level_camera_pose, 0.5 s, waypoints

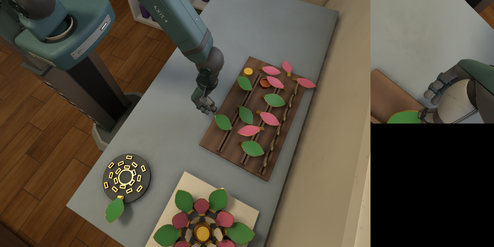R 68 625 310, 51 80 -32, -68 60 43, 18, tips 15 31 124, 21 63 125, 4 63 125. Base. Camera 710, -4 92 39, 100 4 0
R517656328551580468432560543018t500500500i500500500m500500500 B500500500

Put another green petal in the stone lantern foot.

R525662322551580468432560543017
